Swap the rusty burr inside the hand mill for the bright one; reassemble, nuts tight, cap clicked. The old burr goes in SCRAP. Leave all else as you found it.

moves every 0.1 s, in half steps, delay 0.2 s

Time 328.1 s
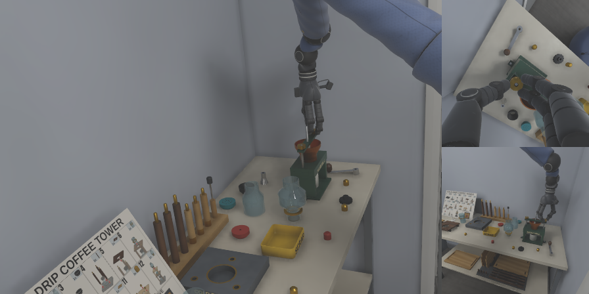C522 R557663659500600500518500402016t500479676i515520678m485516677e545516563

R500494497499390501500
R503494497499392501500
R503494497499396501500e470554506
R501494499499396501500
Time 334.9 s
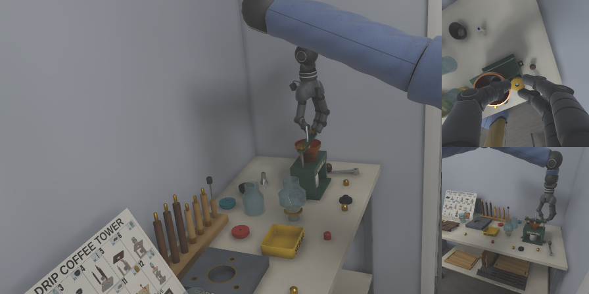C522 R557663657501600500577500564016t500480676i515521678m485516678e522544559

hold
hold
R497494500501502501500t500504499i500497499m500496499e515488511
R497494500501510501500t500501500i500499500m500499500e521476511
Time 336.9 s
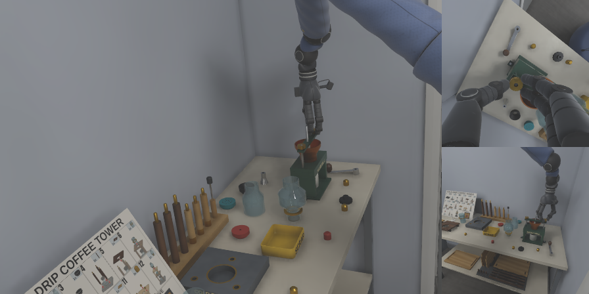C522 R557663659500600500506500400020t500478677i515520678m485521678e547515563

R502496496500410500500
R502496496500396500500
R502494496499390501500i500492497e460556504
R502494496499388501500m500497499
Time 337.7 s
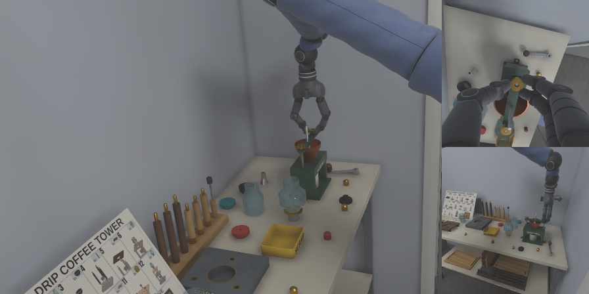C522 R557663658500600500598500479016t500480676i515520678m485518677e532529560

R503494497500396500500
R501494499499398501500t500508497
R501494499499426501500t500504499i500496499m500498500
Rt500499500i500501500m500500499
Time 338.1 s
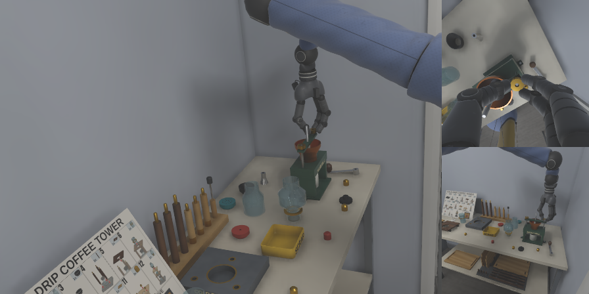C522 R557663658501600500584499553016t500480676i515521678m485518677e525539559

R500492500501516501500t500498500i500502500m500502500
R499492501501556501500t500497500i500503500m500503500
R500492500501584501500t500497500i500504500m500504500e532462514
R500494500500598500500i500502500e536458516
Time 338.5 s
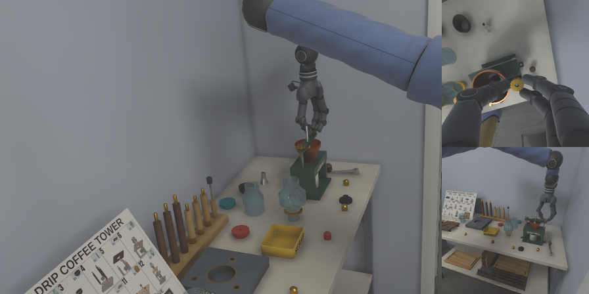C522 R557663658500600500577500563020t500478677i515522678m485520677e523543559

R501496499500604500500
R500498497501604499500t500498500
R501498499501606499500m500501501e540460515
R501496499503608500500m500501501
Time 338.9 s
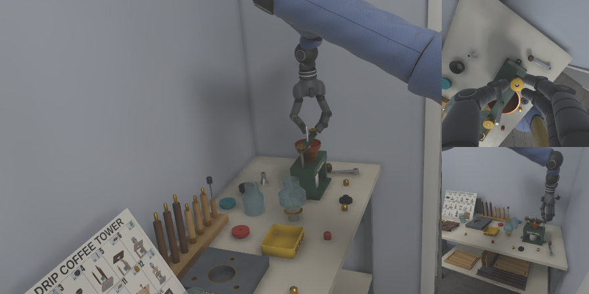C522 R557662658500600499600500496026t500475677i515525678m485523677e529533560

R504496499503610500500t500505500i500495500m500497501
R504500499501610499500m500496500
R501500499501608499500t500505500i500495500m500495500e553468522
R503498497501604499500t500501500i500495500m500495500
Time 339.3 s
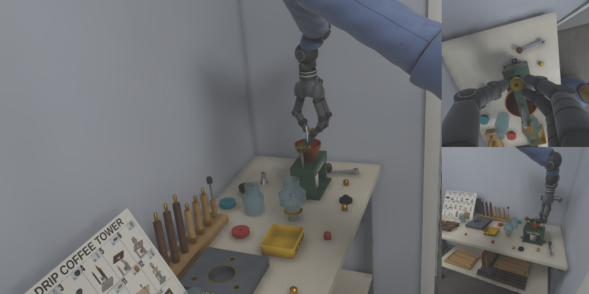C522 R557662659500600500566500425024t500476677i515523678m485523678e537523561

R503496497501582499500i500500499m500495500
Ri500501500m500495500
R502498496500492500500t500503499i500498499m500499499
R500496497500450500500t500507498i500494499m500498499
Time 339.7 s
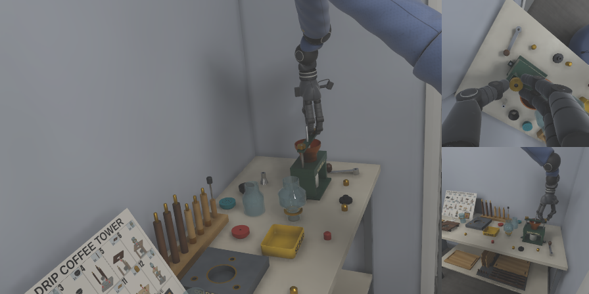C522 R557663659500600500506500400019t500477677i515520678m485518678e547515563

R500496497500422500500t500510496i500492498m500496498
R500496497499402501500t500509497
R500494497499392501500t500509497m500495498e463552504
R502494496499390501500t500509497i500492498m500494498
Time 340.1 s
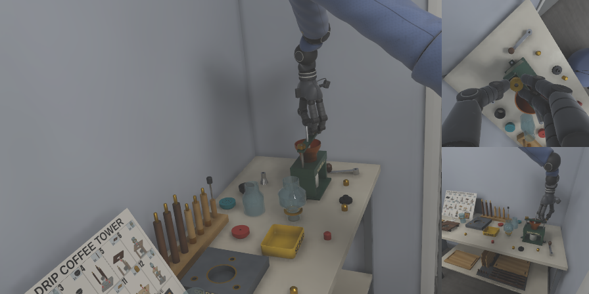C522 R557663659501600500545500411017t500479677i515519678m485517678e542518562

R502494496499390501500t500510496i500491497
R502494496499392501500
R502494496499394501500e474552507
R503494497499396501500
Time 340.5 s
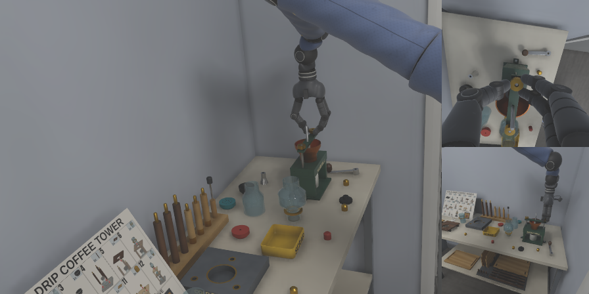C522 R557663658500600500596500472016t500480676i515520678m485517678e532529560

R503494497500396503500
R501494499499398501500e483548508
R501494499499412501500t500506498i500494498m500495498
R501494499499452501500t500501500i500498500m500499500
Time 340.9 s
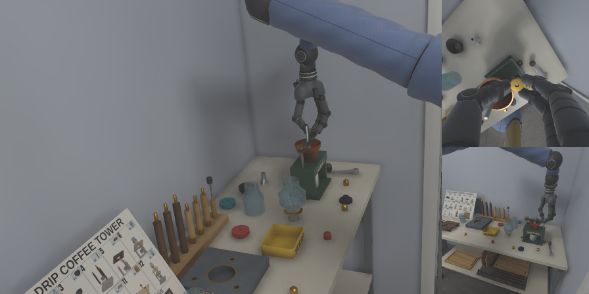C522 R557663658500600500588500547016t500480676i515520678m485517678e525539559

R499492499501496501500t500499500i500501500m500501500
R499492499501540501500t500498500i500502500m500502500
R499492499501574501500t500497499i500504499m500503499
R500494500500594500500t500495499i500504499m500505499
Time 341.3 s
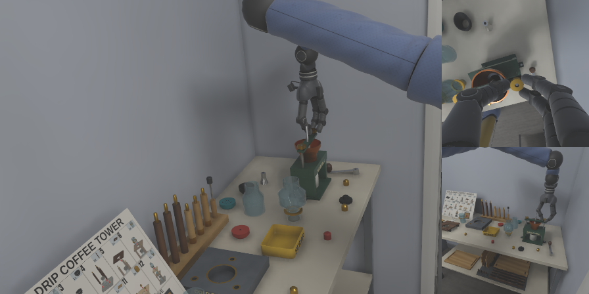C522 R557663658500600500574500567019t500478677i515521679m485519679e523543559

R500496500500602500500t500496500i500504500m500505499e537460517
R501496501501606499500i500502500m500505499
R503496500501606499500m500502500
R503496497503608500500e542462516
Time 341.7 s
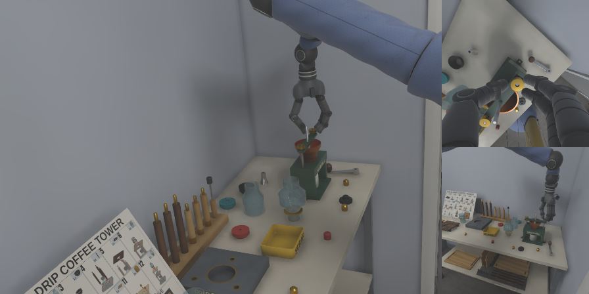C522 R556662658500600499600500504028t500474676i515525678m485524678e528535560

R503498497503608500500t500504500i500496500m500497501
R503498497501610499500i500495500m500496500
R504500499501610499500t500505500i500495500m500495500e553464522
R503500500501606499500t500504500i500495500m500495500
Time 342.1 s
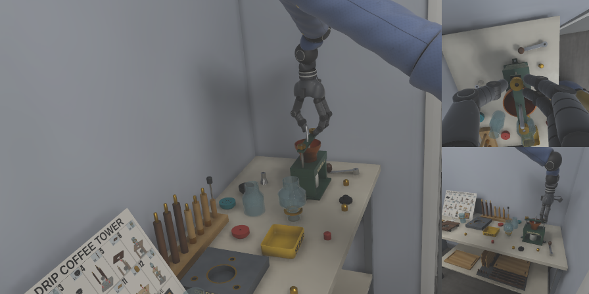C522 R557662659500600500573500431027t500475676i515524678m485525678e536525561

R503496497501596499500t500499500i500495500m500495500
R502496496501558499500i500499500m500495500
R502496496500522500500t500499500i500501500m500495500
Rm500495500
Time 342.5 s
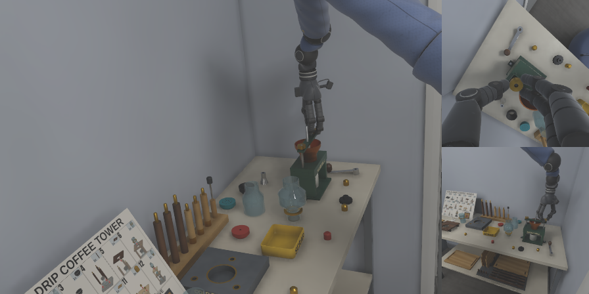C522 R557663659500600500508500400020t500477677i515519678m485519678e546515563

Rm500495500
R503496497501492501500t500503499i500497499m500499499
R501496499501462501500t500506498i500495498m500497498
R500496497500430500500i500494498
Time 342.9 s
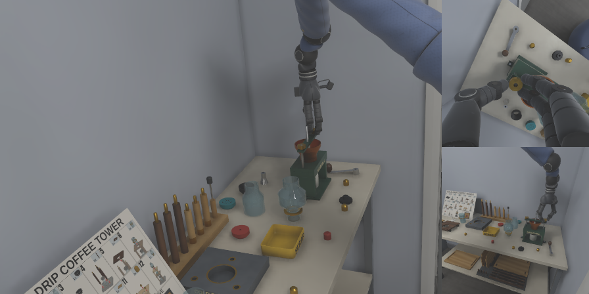C522 R557663659500600500504500400020t500476677i515521678m485515679e547514563

R500496497500406500500t500506498m500496498
R500496497500394500500i500494498e459554502
R500496497500390500500t500506498i500493498m500495498
R501494499499390501500t500507498i500492498m500494498
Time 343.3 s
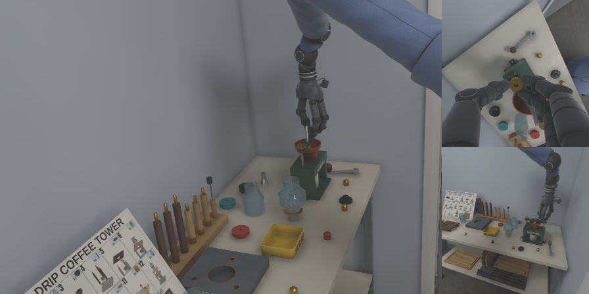C522 R557663659500600500556500417017t500478676i515520678m485515678e540520562

R501494499499392501500m500493498
R501494499499394501500t500507497i500491497e474552507
R500494497499394501500
R500494497499394501500
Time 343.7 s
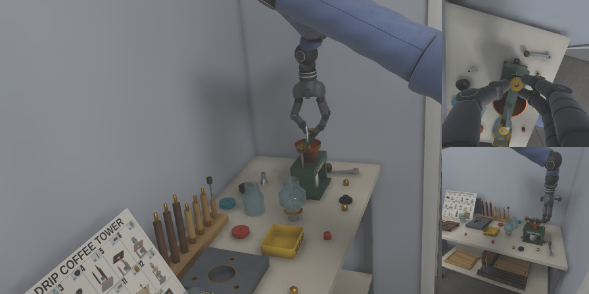C522 R557663658500600500599500483016t500479676i515520678m485515678e531531560

R500494497499396501500e480552508
R499494499499400501500t500506498i500493497m500494497
R499494499500434503500t500502499i500497499m500497499
R499492499501478501500t500499500i500501500m500501500
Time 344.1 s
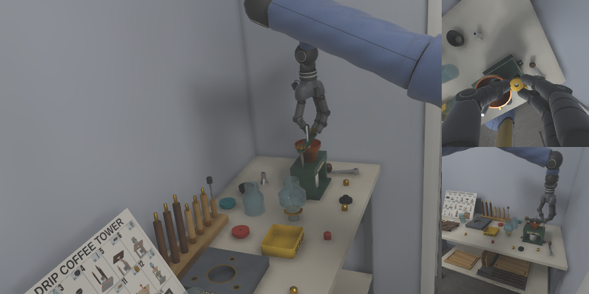C522 R557663658501600500583500556016t500479676i515519678m485515678e524540559

R497492500501526501500t500498500i500502500m500502500
R497492500500562500500t500497500i500503500m500503500
R499492501500586500500t500496500i500504500m500503499e533462516
R500494500501600501500t500499500m500501499
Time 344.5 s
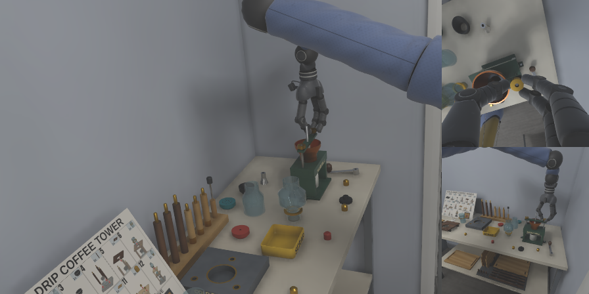C522 R557663658500600500579500561021t500477676i515522678m485519679e522543559

R501496499501606501500i500502500
R500496497503606500500
R501496499501606499500m500503500e540460515
R501498499501608499500t500499501i500499500m500499500
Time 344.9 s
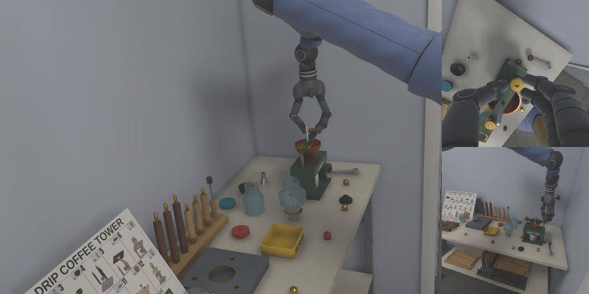C522 R557662658500600500600500492025t500475676i515525678m485521678e529534560

R504498499501610499500t500503501i500495500m500495500
R503500497501610499500m500495500
R501498499503608500500t500505500i500495500m500495500e553464522
R503498497503604500500t500500499i500499500m500495500
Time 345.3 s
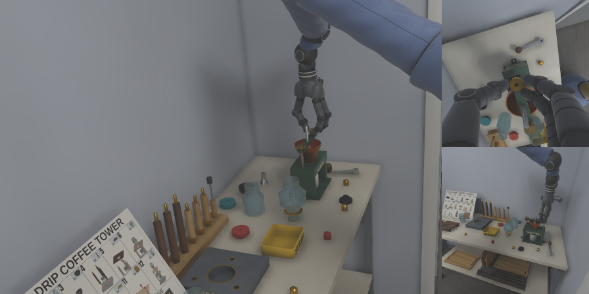C522 R557662659500600500563500423022t500476677i515523678m485520678e537524561

R503496497501574499500t500501500i500499500m500499500
Rt500505499i500496499m500498499
R500498497500482500500t500510497i500493498m500496498
R500498497500444500500t500509497i500494498m500496498
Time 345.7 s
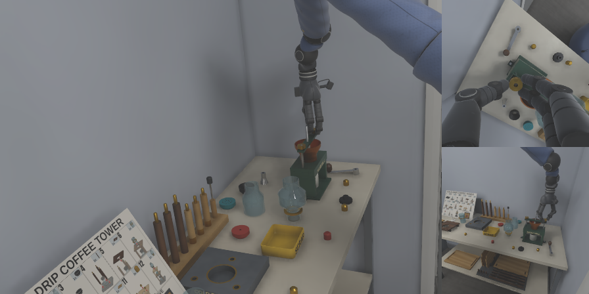C522 R557662659500600500506500400020t500477677i515521679m485517678e546515563

R502496496500416500500
R502496496499400501500t500508497i500493497m500496498
R500496497499392501500t500509496m500495498e466554507
R501494499499390501500t500510496i500492497
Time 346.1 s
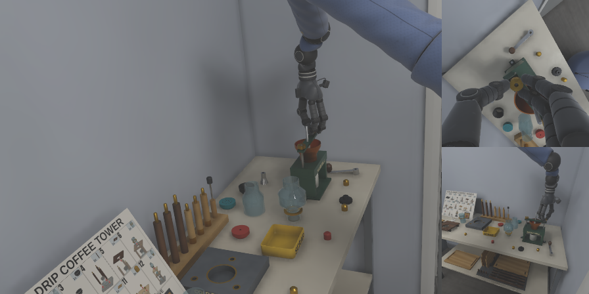C522 R557663659500600500549500413017t500479677i515520678m485516677e540519562

R502494496499390501500t500509497
R503494497499392501500i500491497m500494498
R503494497499394501500e476552506
R501494499500396500500
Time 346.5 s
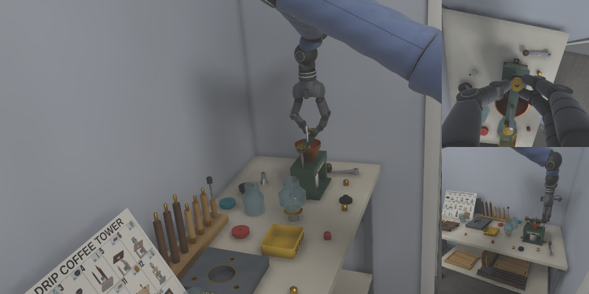C522 R557663658500600500597500476016t500480676i515521678m485516677e531530560

R501494499499396501500
R500494497499398501500e484548509
R501492499500418503500
R500488500500456503500
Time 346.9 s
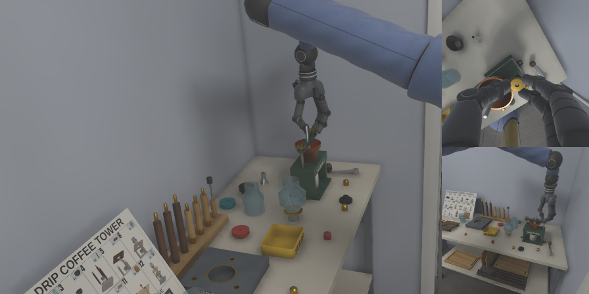C522 R557663658501600500586500550016t500480676i515520678m485517678e524540559

R500486500
R499484499
R499482499
hold
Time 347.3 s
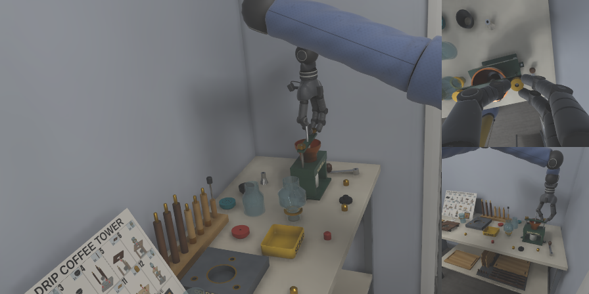C522 R557663658500600499568501573016t500480676i515520678m485517678e522544559

hold
Rt500505498i500493498m500493497
Rt500501500i500496499m500496499
R499498499m500495499
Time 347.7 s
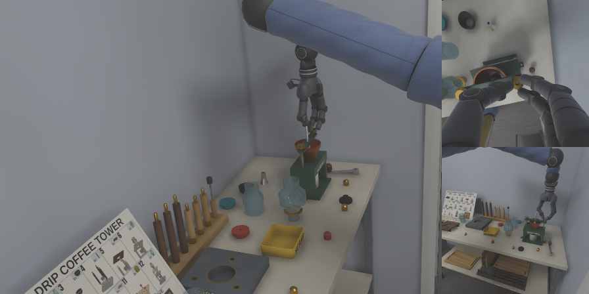C522 R557660658500600500568500573007t500487674i515517677m485515677e522543558

R499498499t500501500i500496499
R499500499500502500500m500496499
R499502499500504500500t500496501i500501500m500501499
R499504499500520500500t500489502i500506501m500508500
R499506499501552501500t500487503i500509501m500510501
R500506500501580501500t500488502i500509501m500510501
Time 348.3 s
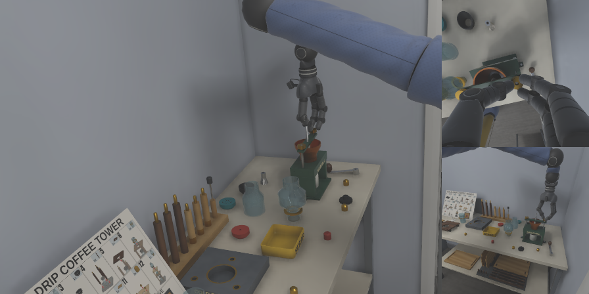C522 R557661658500600500570500571008t500486674i515517677m485515677e522543559

R503502500501596501500t500495501i500507501m500508501e532464514
R501500499501604499500i500503500m500504500
R501496499501606499500i500500501m500500501
R501496499503606500500i500499500m500498500e539460516
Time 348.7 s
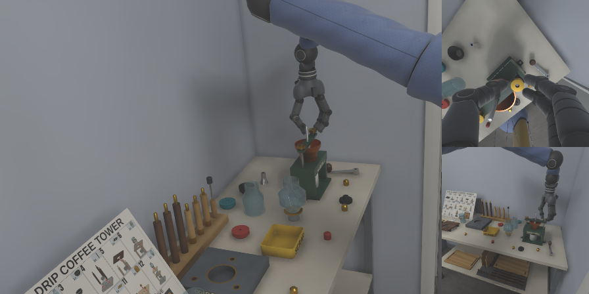C522 R557662658500600500598500520031t500473677i515526678m485526678e526538559

R501496499503606500500
R503498497501608499500t500505500i500494500m500494500
R504500499501610499500i500494500e549464521
R504500499501610499500t500505500i500494500m500495500
